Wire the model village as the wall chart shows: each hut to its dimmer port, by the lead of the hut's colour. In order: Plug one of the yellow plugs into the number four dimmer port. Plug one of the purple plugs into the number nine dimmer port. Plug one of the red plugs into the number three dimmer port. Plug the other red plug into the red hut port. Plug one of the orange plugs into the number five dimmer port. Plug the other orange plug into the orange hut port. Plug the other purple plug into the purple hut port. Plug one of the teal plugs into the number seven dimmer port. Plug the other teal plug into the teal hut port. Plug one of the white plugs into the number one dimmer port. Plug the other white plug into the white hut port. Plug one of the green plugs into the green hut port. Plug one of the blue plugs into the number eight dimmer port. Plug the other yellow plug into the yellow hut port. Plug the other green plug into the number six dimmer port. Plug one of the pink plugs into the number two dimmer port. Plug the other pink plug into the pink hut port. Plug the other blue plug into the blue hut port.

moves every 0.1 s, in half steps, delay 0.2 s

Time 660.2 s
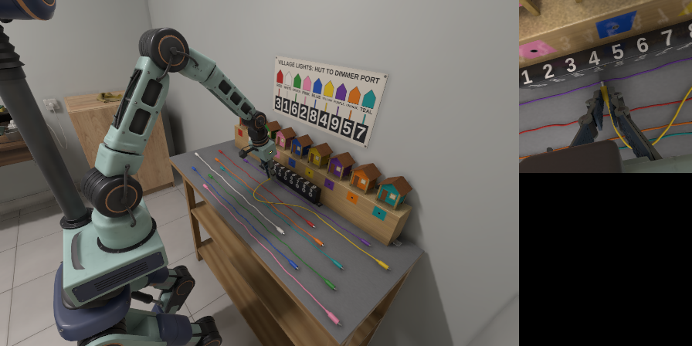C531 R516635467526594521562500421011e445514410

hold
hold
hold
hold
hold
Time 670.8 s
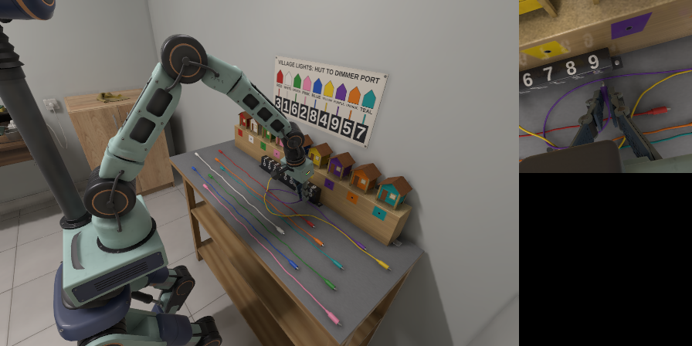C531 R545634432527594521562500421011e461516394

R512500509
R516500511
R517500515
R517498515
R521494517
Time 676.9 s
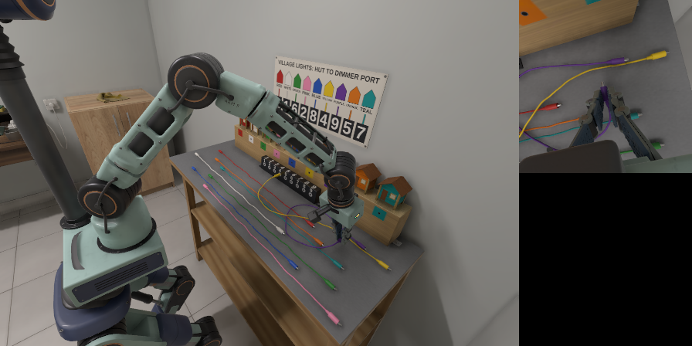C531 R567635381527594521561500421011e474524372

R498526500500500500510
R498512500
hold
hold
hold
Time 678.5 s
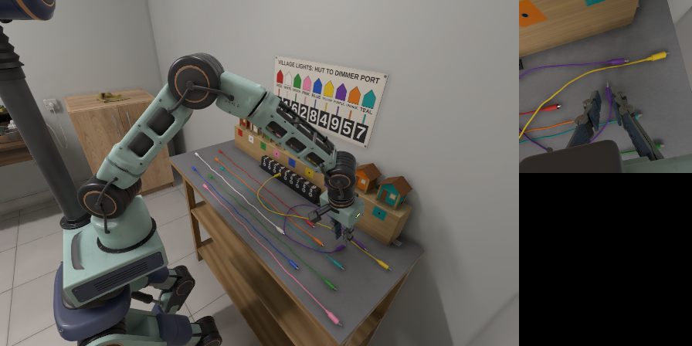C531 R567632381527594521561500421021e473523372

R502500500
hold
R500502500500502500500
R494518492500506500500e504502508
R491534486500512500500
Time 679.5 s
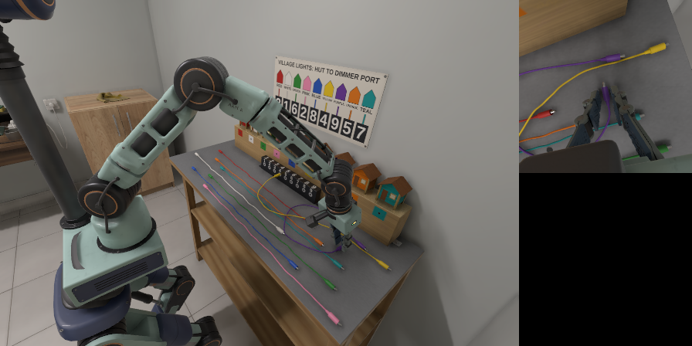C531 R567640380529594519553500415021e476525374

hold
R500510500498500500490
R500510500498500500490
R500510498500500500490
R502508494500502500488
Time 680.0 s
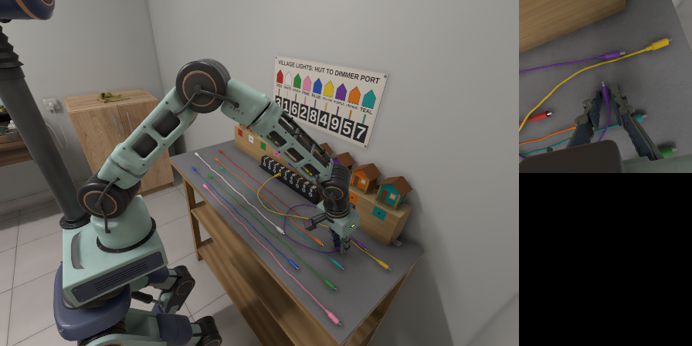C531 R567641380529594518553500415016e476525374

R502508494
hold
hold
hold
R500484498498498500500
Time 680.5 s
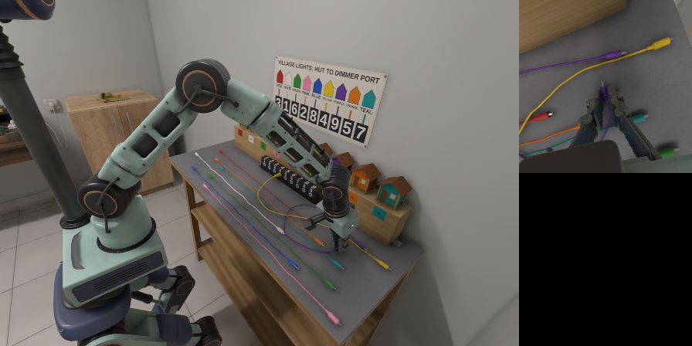C531 R567641380529594519553501415011e476525374

R496458502
R485432521500498500500
R474420537
R466422546500496502500
R461428556
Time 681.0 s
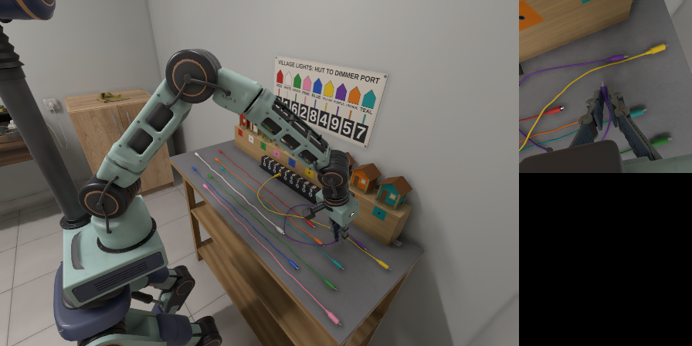C531 R565631383529594519554500416011e471521375

R455448568500496500500
R452468582500494500500
R452486590
R452496592500496502500
R450502594500496502500
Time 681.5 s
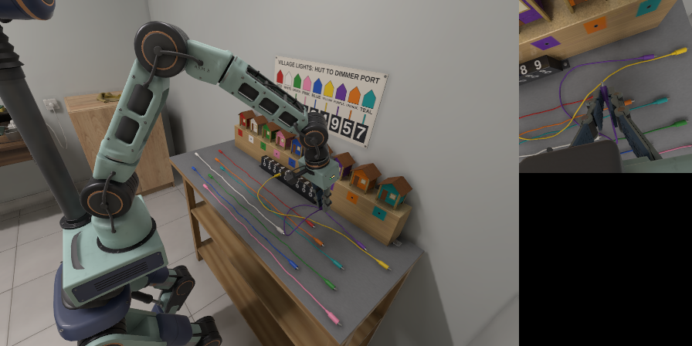C531 R551616404529594520557500418011e455510383

R454506590500496500500
R466524583502496500500
R483544569502496500500
R502558550500496500500
R515564533500496500500
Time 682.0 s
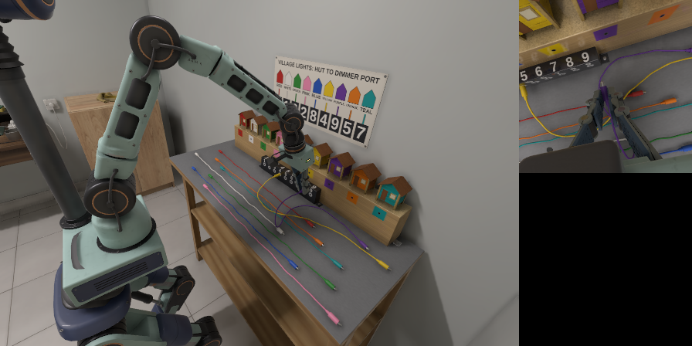C531 R541620425527594521560500420011e450509389

R519556519
R516544511
R508524506
hold
R500498500
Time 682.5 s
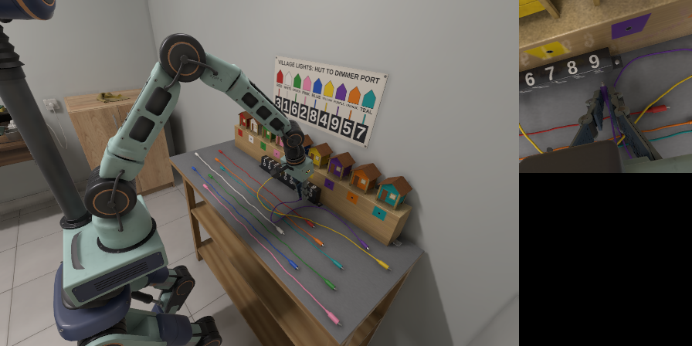C531 R545635432527594521561500421011e460516395

hold
hold
hold
hold
hold
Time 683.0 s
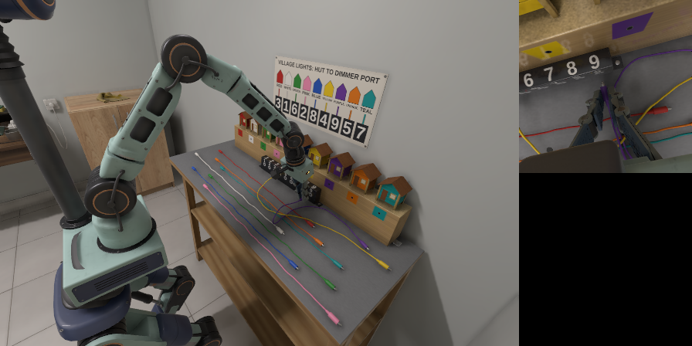C531 R545634432527594521561500421011e460516395

hold
hold
hold
hold
R504498504
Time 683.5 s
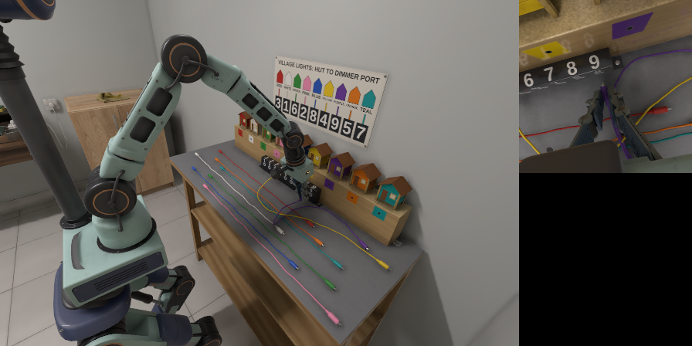C531 R545634432527594521561500421011e460516395

R508498506
R512498509
R514500509
R516500511
R515500513
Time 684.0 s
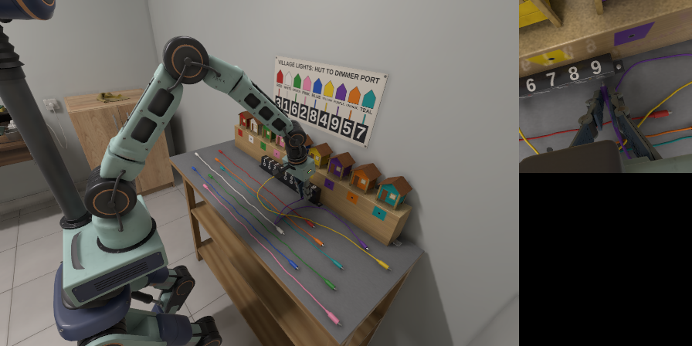C531 R547634434527594521561500421011e461517396

R519498515
R521496517
R521496515
R517496513
R506498502
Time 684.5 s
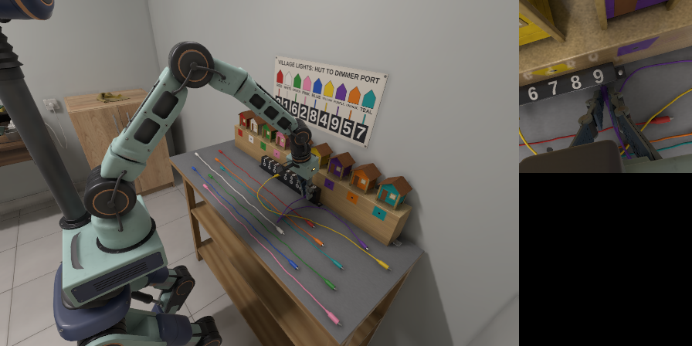C531 R550634436525595520562501421011e464520398

R498500498
R496500498
hold
hold
hold
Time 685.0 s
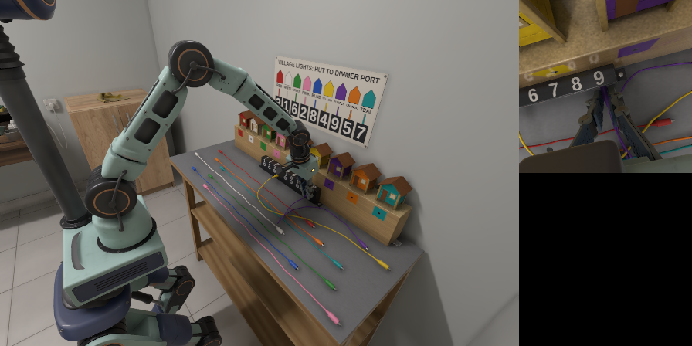C531 R550634436527594521561500421011e463519397

hold
hold
R498498498500500500510
hold
hold
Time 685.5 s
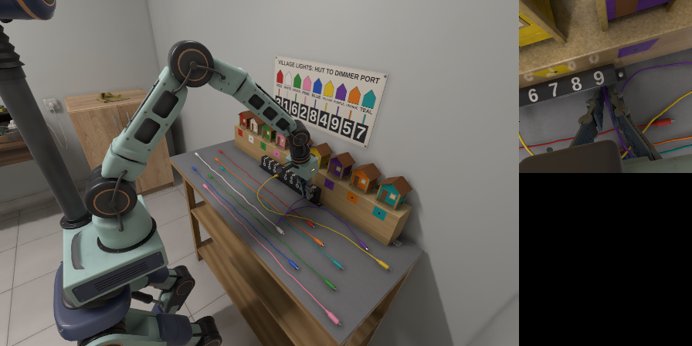C531 R550634436527594521561500421011e463519397

hold
R494492496500502500500
R488476489500504500500
R483464487500512500500
R482464489500524500500
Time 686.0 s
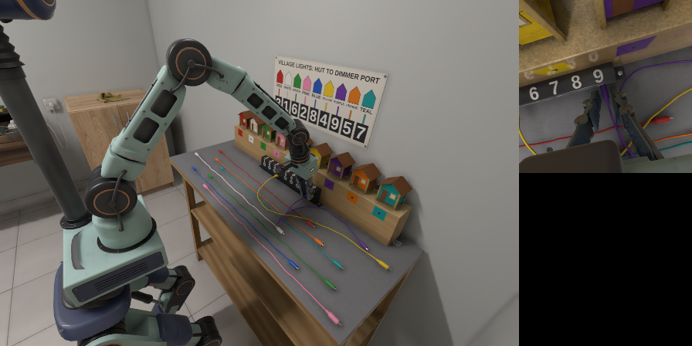C531 R548632435528594521560500420021e461517397

R480470489500534500500
R481472487498536500500
R481472485498536500500
R481472485500536500500
R483474481500536500500
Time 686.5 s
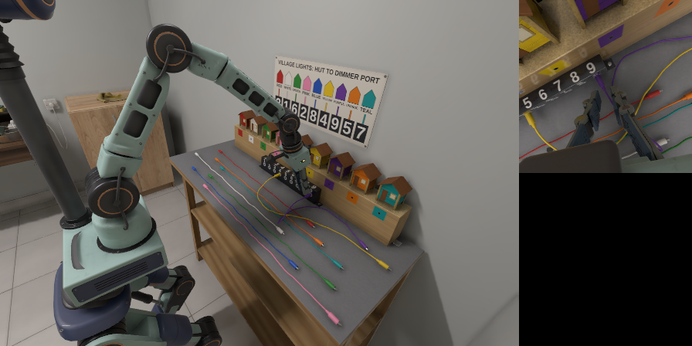C531 R543623431532594512535500406021e450512400

R487476477498536500500
R493480474498536500500
R497484472500536500500
R501488470500536500500
R507492468498536500500
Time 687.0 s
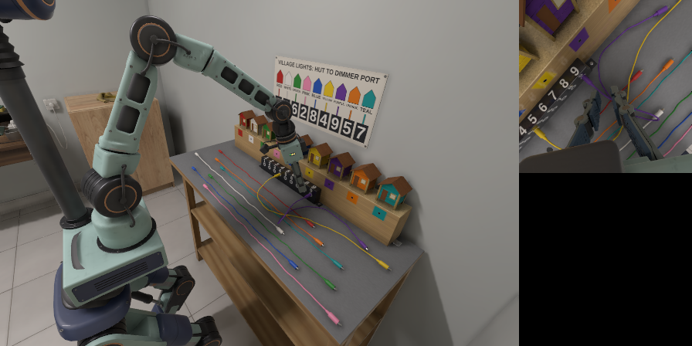C531 R540618426534594502504500400021e443510402

R511498468498536500500
R513502469500536498500
R513506469500536498500
R515510471500536500500
R515516473500536500500
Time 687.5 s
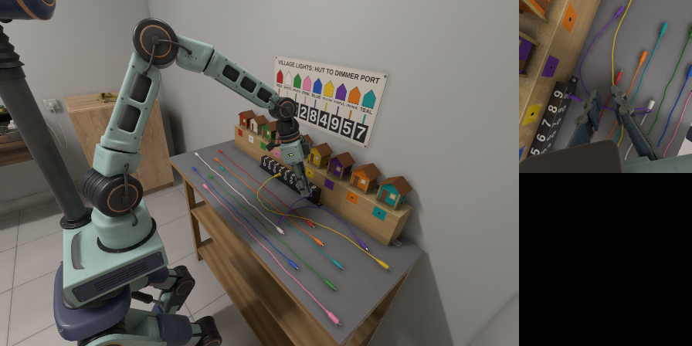C531 R542617417533594490470500405021e443511406

R515520473500536498500
R513524477498534500500
R515526479498534500500
R513530483500536498500
R513530485500536498500
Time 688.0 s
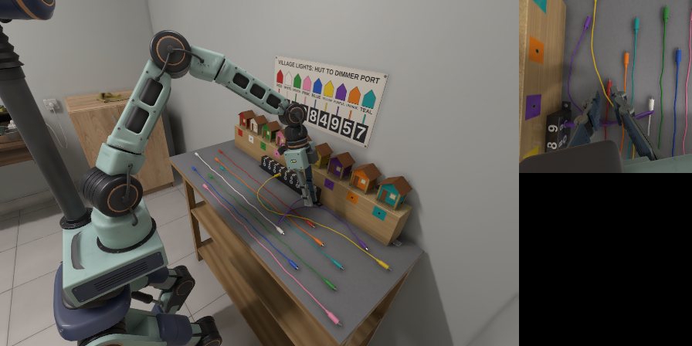C531 R546622410527594479440500420021e448517414

R511530486500532500500
R511530488500524500500
R506522490500516498500
R504510494
hold
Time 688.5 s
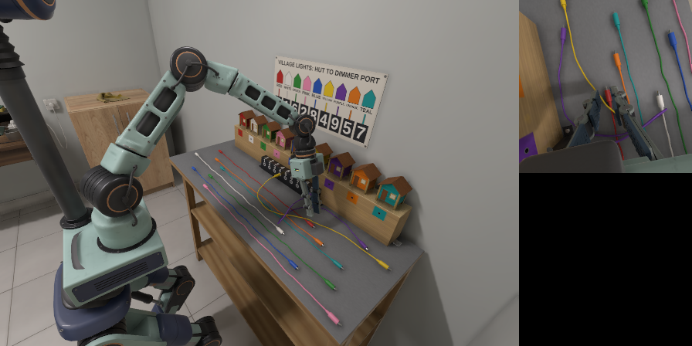C531 R549630406520594472419500441021e456527421

hold
hold
R508514490500500500496
R515528479
R517536475
R513536481
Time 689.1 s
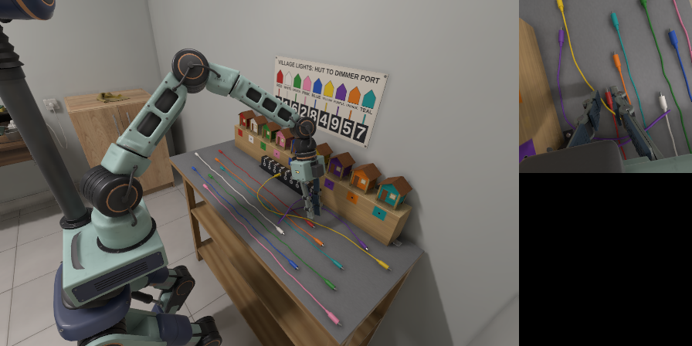C531 R551633404520594472419500442017e458529421

R508534490
R502526496
R491514512
R483504523
R481500529
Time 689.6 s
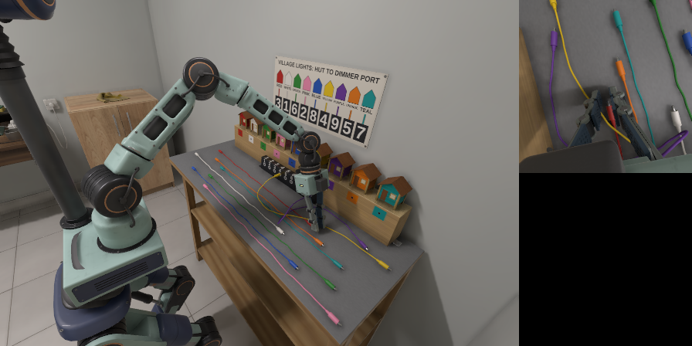C531 R553641401520594472419500442017e462533421

R481500527
R481502527
R483502521
R491502512
R498500504
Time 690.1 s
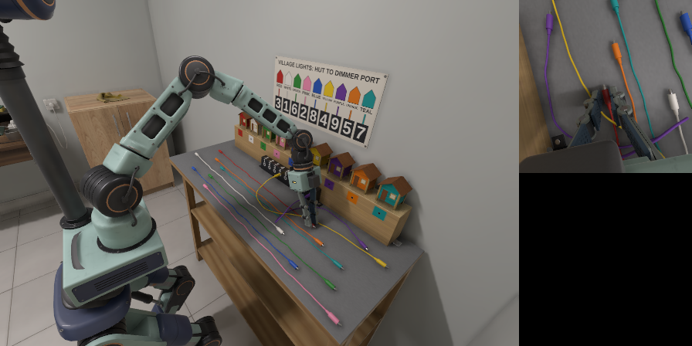C531 R548642408520594472419500442017e457532425

hold
R500500500500500500483
hold
hold
hold
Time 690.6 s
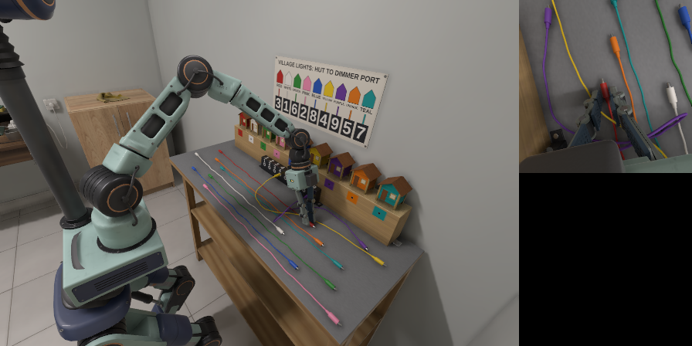C531 R547642409520594472419500442017e457532426

hold
hold
hold
hold
hold
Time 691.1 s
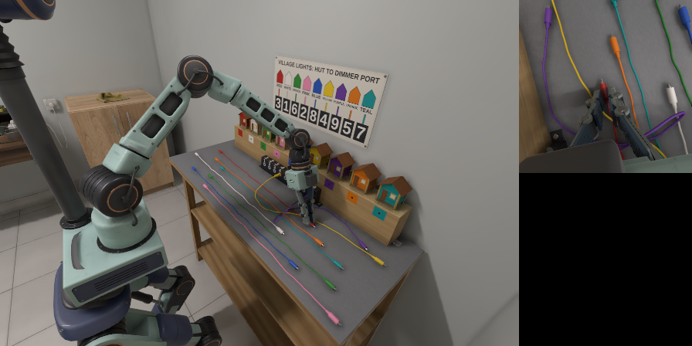C531 R547642409520594472419500442011e457532426

R500474502500494500500
R498450504500486500500
R490434510500476502500
R483430517500468502500
R477428525500466502500
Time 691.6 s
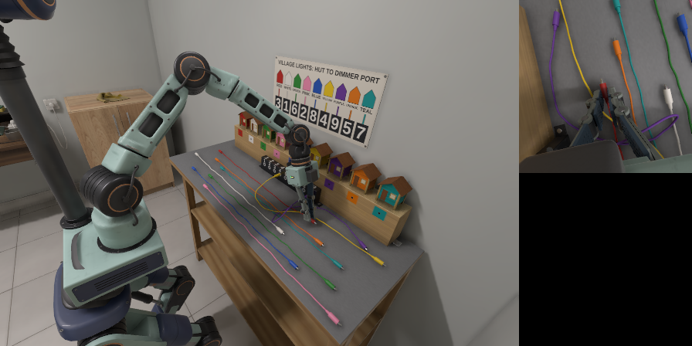C531 R547636410522594473422500438011e455528423

R472434533500464500500
R468448543498464500500
R462462552498464502500
R457480560500464502500
R457494564500464502500
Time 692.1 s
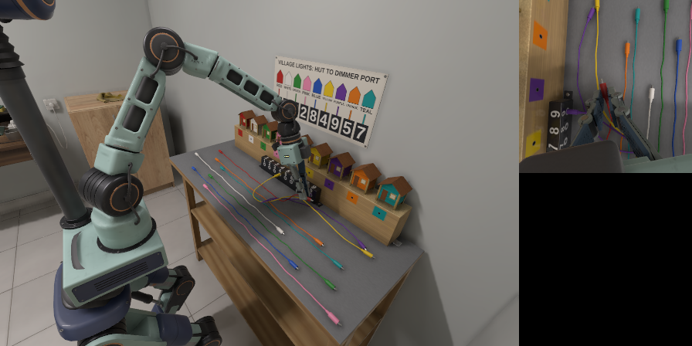C531 R539618419530594483449500414011e440513413

R457500566500464502500
R457502566500464502500
R457502564502464502500
R457502566502464502500
R459502564502464500500
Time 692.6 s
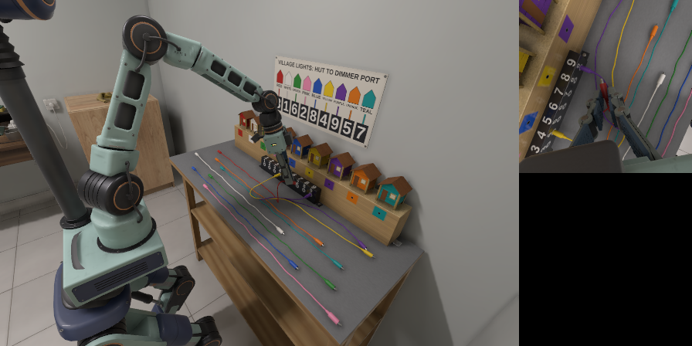C531 R529616434533594492478499402011e434510409

R457502564500464500500
R457502564500464502500
R459500566500464502500
R459502564502464500500e488500503
R459506564502464500500e492502506
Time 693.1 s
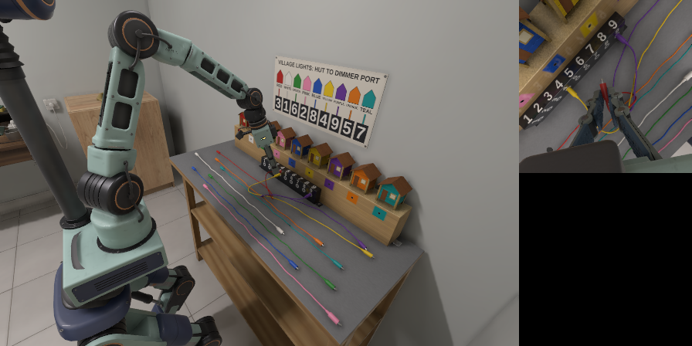C531 R516616454534594505516500401011e430508407

R467520563500464502500
R481538557500464502500
R498556544502464502500
R511566527502466500500
R517562515502474500500
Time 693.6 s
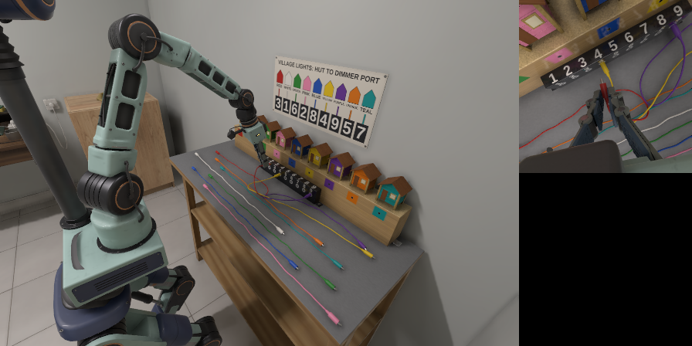C531 R508621469530594515545500411011e431509410

R516548509502486500500
R508526504
R502508502
hold
hold
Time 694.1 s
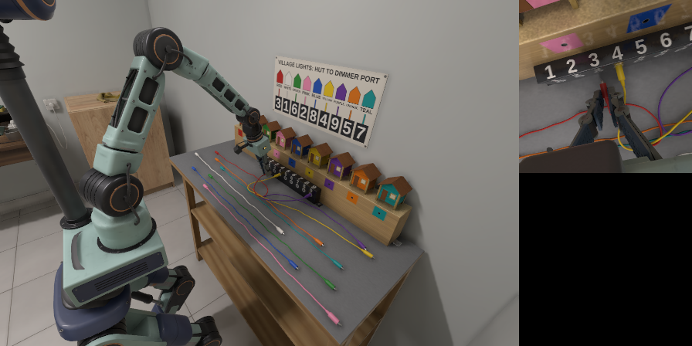C531 R511634474527594522562501421011e440515415

hold
hold
hold
R504500502498500500500
R508500506
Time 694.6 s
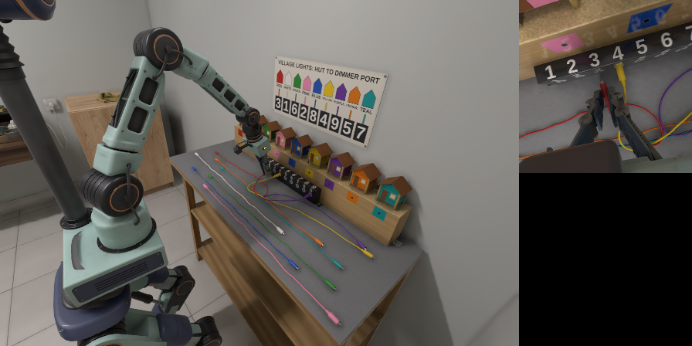C531 R511634474527594522561501421011e440515415

R512502509
R512502509
R516500511
R517498513
R519498515
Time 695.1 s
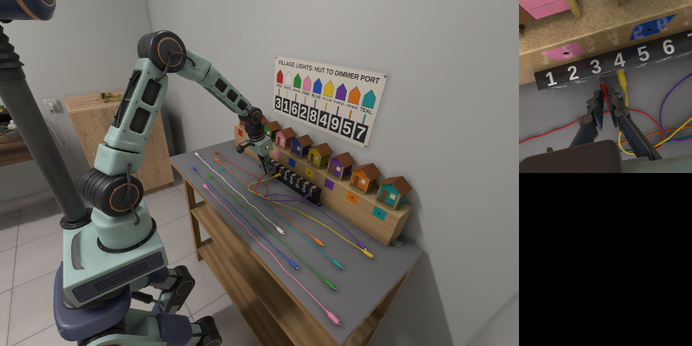C531 R513634476527594521561500421011e441516416

R523496517
R521494517
R516496511
R506498504
R500500498
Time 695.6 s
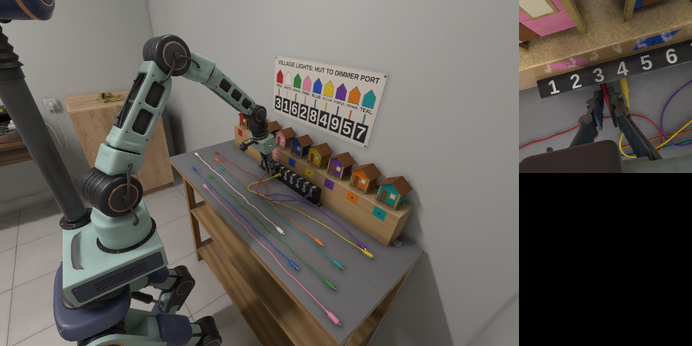C531 R515634478525595519562500421011e444518418

R498500498
hold
R500500498
hold
R500500498500502500510
hold
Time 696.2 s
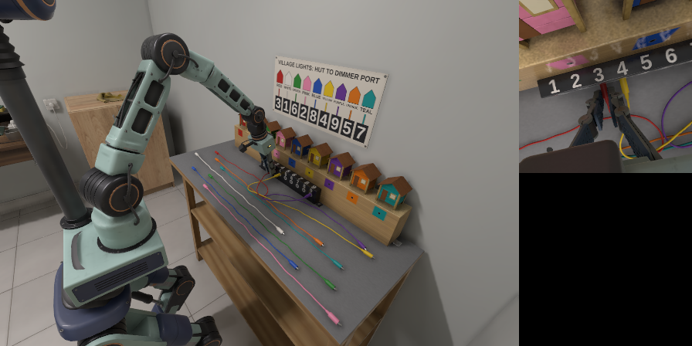C531 R515634478527594521562500421011e443517417

hold
hold
R498498500
R490482494500498500500
R481462485500494500500
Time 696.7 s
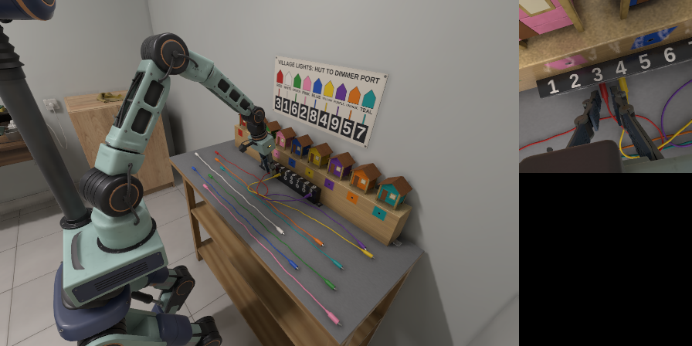C531 R515634477527594521561500421021e443517417

R471444477500482500500
R461438474500470500500
R451442486500466502500
R440454507500466502500
R438472531498464502500
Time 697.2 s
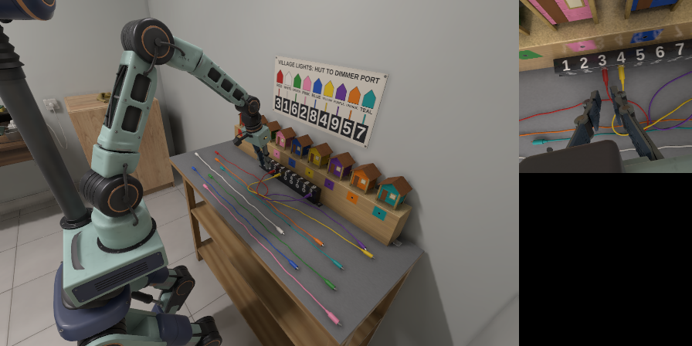C531 R506620472523594526575500434021e436508404

R440488551498464502500
R441500561500464502500
R443502563500464500500
R445502562500464500500
R443502565500464502500
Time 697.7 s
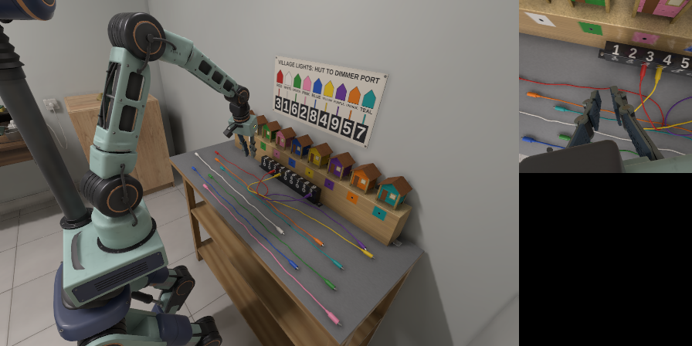C531 R491616484514594531592500460021e435507402

R443504563500466502500
R445502564502466500500
R445502564502464500500
R445502564502464500500
R445502564500464500500
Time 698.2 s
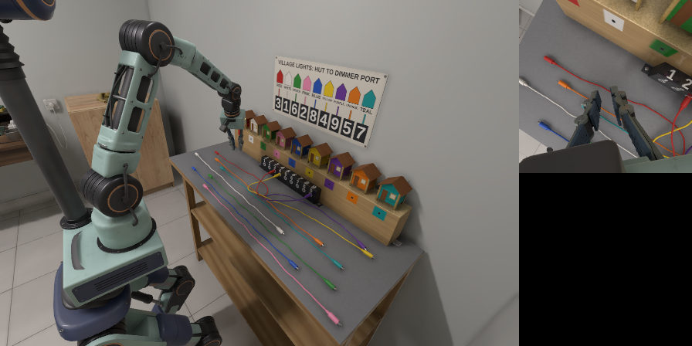C531 R476617501503594534600500492021e437511409

R443502563500464502500
R445502566502466502500e506528542
R445504566502466500500
R445512564500464500500
R447524562500464500500
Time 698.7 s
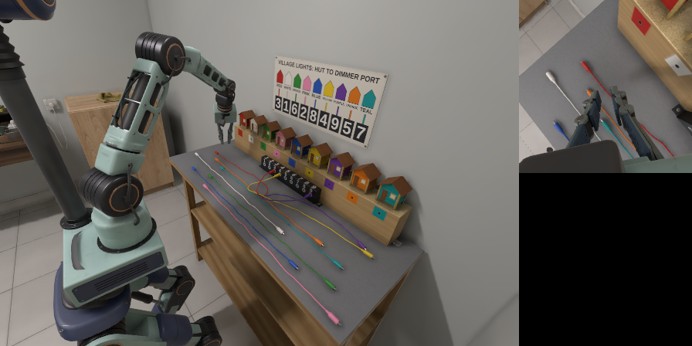C531 R461617519491594533597500526021e440517419

R455540556502466500500
R462552546502468502500
R476552533502476502500
R485542521502484500500
R492522510
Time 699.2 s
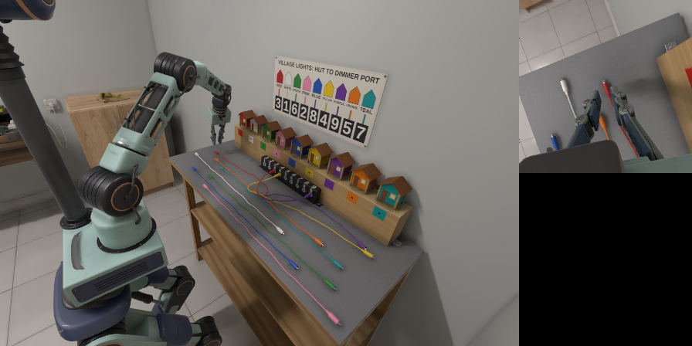C531 R448627534481594528583501555021e443530433

R496506504500498500500
R500500500
hold
hold
hold
